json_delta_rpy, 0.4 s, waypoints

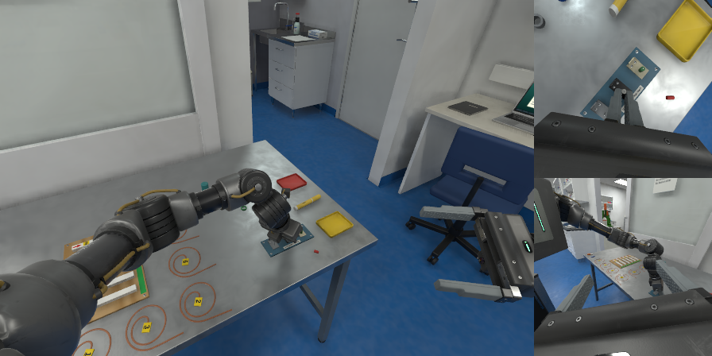R 482 -102 1132, -20 98 -7, 94 22 27, 110. L 662 194 828, 42 -8 -90, -17 -98 1, 7. Camera 130 34 1463, 74 31 -60, 39 -92 0

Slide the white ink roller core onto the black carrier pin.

{"right": {"position": {"x": 0.2, "y": 0.0, "z": 0.0}}, "left": {"position": {"x": 0.3, "y": -0.1, "z": -3.3}, "rotation": {"roll": 0.0, "pitch": 0.1, "yaw": 0.0}, "grip": 0.00}}
